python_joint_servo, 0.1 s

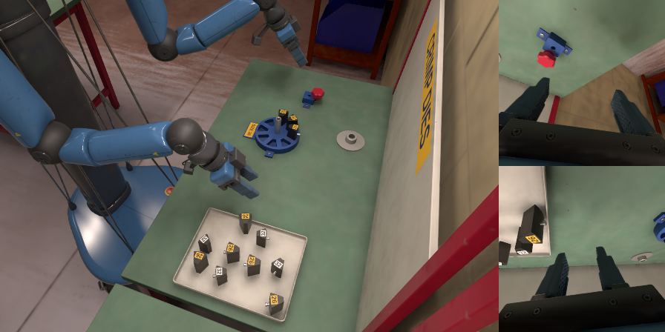R joints -21 4 102 5 -69 -9, 553 -9 99, 54 31 -79, -50 87 0, 44. L joints 37 3 115 0 -86 0, 457 500 145, 42 32 -85, -60 80 0, 94. Torso joints 622. Camera 788 -462 800, -30 56 -78, 88 47 0
right.servo_j([-0.374, 0.078, 1.788, 0.094, -1.209, -0.151])
right.gripper.move(0.044)
left.servo_j([0.645, 0.056, 2.011, -0.001, -1.509, 0.000])
left.gripper.move(0.094)
torso.move(0.622)

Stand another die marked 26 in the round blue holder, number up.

right.servo_j([-0.258, 0.045, 1.812, 0.164, -1.213, -0.261])
